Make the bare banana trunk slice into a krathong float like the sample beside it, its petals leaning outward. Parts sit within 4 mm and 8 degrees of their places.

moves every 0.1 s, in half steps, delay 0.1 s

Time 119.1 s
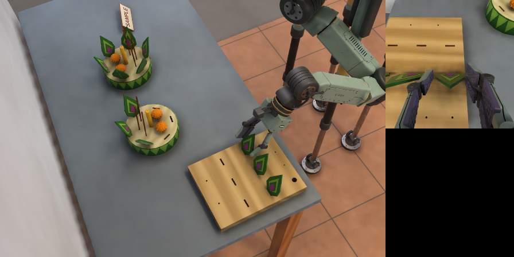C558 R521776408445579474457500590061e626774455

R489516496
R495510497
hold
hold
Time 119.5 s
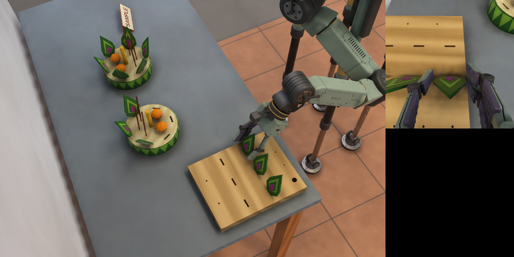C558 R519779408445579474457500590061e625776455

R500500500500500500494
hold
hold
hold
hold
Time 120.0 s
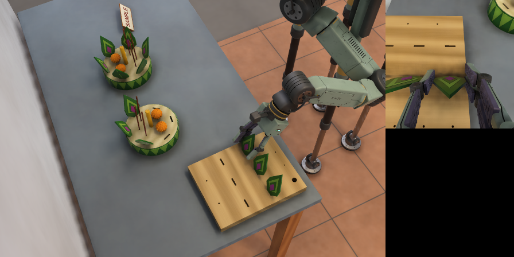C558 R519779408445579474457500590055e625776455

hold
R500484500
R500468500
R501460502
R498458501
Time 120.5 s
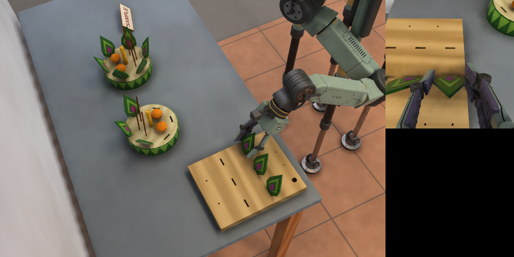C558 R519776408445579474457500590055e625774454

R491456505500502500500
R479452512
R460444521500504500500
R444442529502504499500
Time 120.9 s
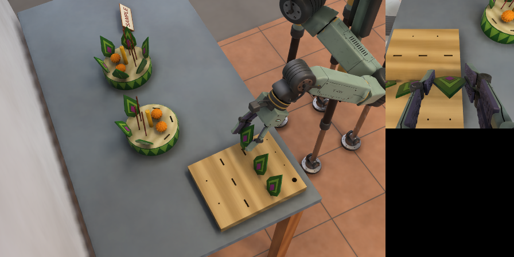C558 R517766409444579474458500591055e623767448

R427442537502504499500
R418450541500506500500
R412460546500506500500
R409470549500504497500
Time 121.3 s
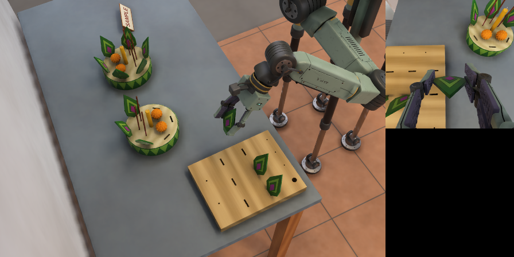C558 R503755416444580476461500592055e613755437

R409484549502504499500
R407496550500506500500
R407512550
R410524550500504500500
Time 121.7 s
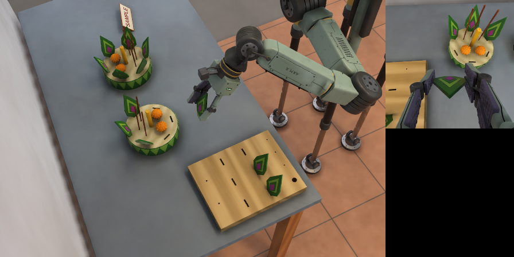C558 R483751426445581479464500593055e595745428

R420540544500504500500e426508487
R433548534e441520493
R454548523
R474542515500502500500
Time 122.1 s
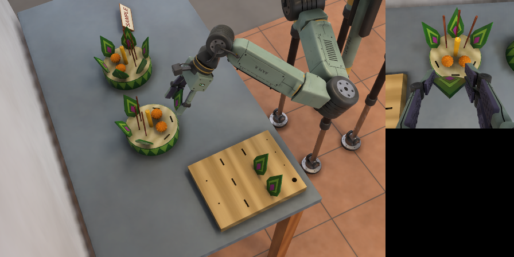C558 R466758436445581480466500594055e579745424

R488536507
R496530501
R500518500
hold
